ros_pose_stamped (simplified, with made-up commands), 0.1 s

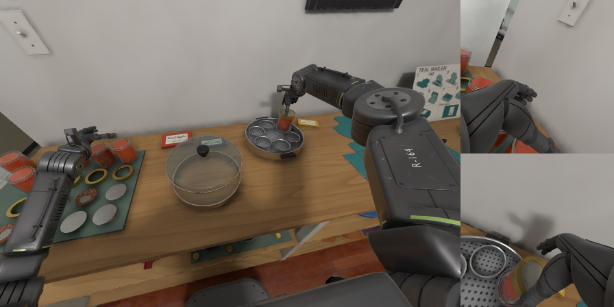R 732 -400 918, 4 0 -100, 94 -34 4, 81, tips 12 -10 103, 20 89 104, 5 89 105, -8 34 55, -18 33 50. L 677 358 932, 82 -50 -30, -52 -85 0, 81, tips 12 11 103, 18 -89 104, 3 -90 106, -11 -90 102, -24 -88 86. Base. Head -11 45. Camera 135 -20 1281, 69 -13 -71, -19 -98 0
right_pose: {position: {x: 0.7322, y: -0.4001, z: 0.9181}, orientation: {x: 0.818, y: 0.574, z: 0.017, w: 0.014}}
right_gripper: {position: 0.0806}
right_thumb: {thumb_x: 0.0124, thumb_y: -0.0104, thumb_z: 0.1033}
right_index: {index_x: 0.0200, index_y: 0.0890, index_z: 0.1043}
right_middle: {middle_x: 0.0048, middle_y: 0.0893, middle_z: 0.1055}
right_ring: {ring_x: -0.0085, ring_y: 0.0341, ring_z: 0.0552}
right_little: {little_x: -0.0183, little_y: 0.0333, little_z: 0.0501}
left_pose: {position: {x: 0.6775, y: 0.3581, z: 0.9325}, orientation: {x: 0.775, y: -0.219, z: 0.571, w: 0.159}}
left_gripper: {position: 0.0806}
left_thumb: {thumb_x: 0.0124, thumb_y: 0.0107, thumb_z: 0.1031}
left_index: {index_x: 0.0178, index_y: -0.0889, index_z: 0.1039}
left_middle: {middle_x: 0.0034, middle_y: -0.0898, middle_z: 0.1057}
left_ring: {ring_x: -0.0107, ring_y: -0.0900, ring_z: 0.1023}
left_little: {little_x: -0.0237, little_y: -0.0881, little_z: 0.0856}
base: {forward: 0.0000, left: 0.0000, turn_left: 0.000}
head: {pan: -0.192, tilt: 0.784}

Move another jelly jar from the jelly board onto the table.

right_pose: {position: {x: 0.7324, y: -0.3981, z: 0.9189}, orientation: {x: 0.818, y: 0.574, z: 0.016, w: 0.016}}
right_thumb: {thumb_x: 0.0124, thumb_y: -0.0105, thumb_z: 0.1035}
right_index: {index_x: 0.0200, index_y: 0.0887, index_z: 0.1048}
right_middle: {middle_x: 0.0047, middle_y: 0.0894, middle_z: 0.1054}
right_ring: {ring_x: -0.0085, ring_y: 0.0341, ring_z: 0.0553}
right_little: {little_x: -0.0176, little_y: 0.0334, little_z: 0.0494}
left_pose: {position: {x: 0.6774, y: 0.3603, z: 0.9314}, orientation: {x: 0.775, y: -0.219, z: 0.571, w: 0.160}}
left_thumb: {thumb_x: 0.0124, thumb_y: 0.0110, thumb_z: 0.1036}
left_index: {index_x: 0.0178, index_y: -0.0892, index_z: 0.1037}
left_middle: {middle_x: 0.0035, middle_y: -0.0900, middle_z: 0.1057}
left_little: {little_x: -0.0236, little_y: -0.0882, little_z: 0.0857}
base: {forward: -0.0053, left: 0.0339, turn_left: -0.001}
